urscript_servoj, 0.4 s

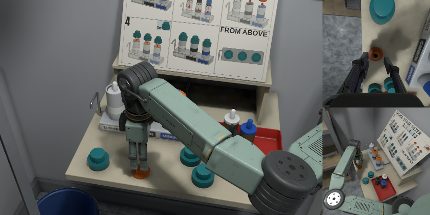R joints -75 102 82 99 76 96 139, 688 202 60, 0 0 -100, 26 -97 0, 41. Torso joints 558. Base. Camera 398 799 791, 28 -71 -65, -93 -38 1
servoj([-1.3037, 1.7865, 1.4233, 1.7289, 1.3289, 1.6784, 2.4219])
rq_move(168)
set_torso([0.558])
set_base([0.000, 0.000, 0.0000])

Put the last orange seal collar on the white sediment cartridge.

servoj([-1.3097, 1.7792, 1.4313, 1.7373, 1.3387, 1.6713, 2.4227])
